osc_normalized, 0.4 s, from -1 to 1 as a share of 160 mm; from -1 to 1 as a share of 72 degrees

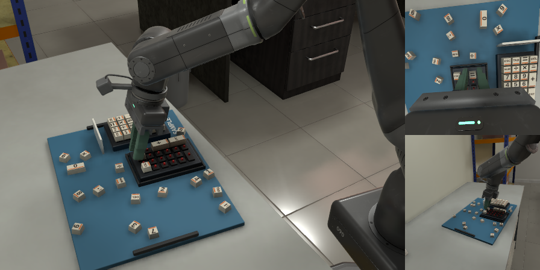R 552 -291 56, 26 1 -97, 3 -100 0, 20. Base. Camera 697 492 685, -28 -75 -60, -94 35 -1

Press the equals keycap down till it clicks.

[-0.006, -0.001, 0.039, 0.001, 0.002, 0.000, 0.88, 0.000, 0.000, 0.000]
